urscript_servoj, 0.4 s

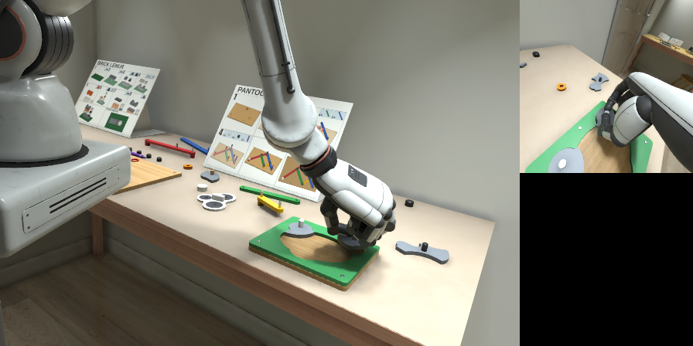R joints 75 33 126 0 -27 39, 265 -540 35, 32 -6 -94, -5 -100 4, 0, tips 25 52 154, 26 80 156, 9 64 89, -14 60 80, -31 60 72. Torso joints 556. Base. Camera -452 -454 369, 94 15 -30, 19 -98 9
servoj([1.3011, 0.5818, 2.2075, -0.0074, -0.4701, 0.6791])
rq_move(255)
set_thumb([0.025, 0.052, 0.154])
set_index([0.026, 0.080, 0.156])
set_middle([0.009, 0.064, 0.089])
set_ring([-0.014, 0.060, 0.080])
set_little([-0.031, 0.060, 0.072])
set_torso([0.556])
set_base([0.000, 0.000, 0.0000])

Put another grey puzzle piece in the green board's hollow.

servoj([1.3017, 0.6014, 2.2052, 0.0002, -0.4884, 0.6793])
set_thumb([0.025, 0.056, 0.152])
set_index([0.027, 0.075, 0.154])
set_ring([-0.014, 0.061, 0.080])
